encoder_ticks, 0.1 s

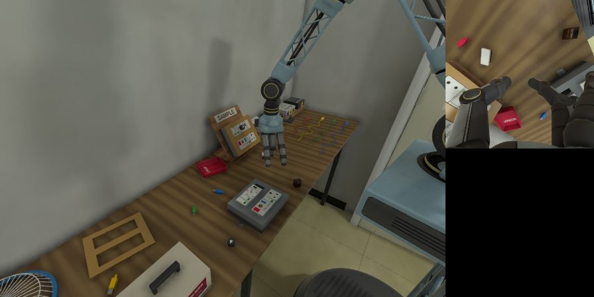R joints 14 37 22 121 -28 28 -118, 607 38 918, -1 0 -100, -84 54 1, 33, tips 0 -29 176, 30 125 157, 0 27 178, -30 117 164. Torso joints 572. Camera 87 687 1431, 67 -52 -53, -62 -79 -2
2209,2470,2296,3420,1726,2367,700,33,0,-29,176,30,125,157,0,27,178,-30,117,164,572

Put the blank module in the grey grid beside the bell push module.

2241,2490,2281,3371,1751,2384,718,33,0,-29,176,30,125,157,0,28,178,-30,123,159,572
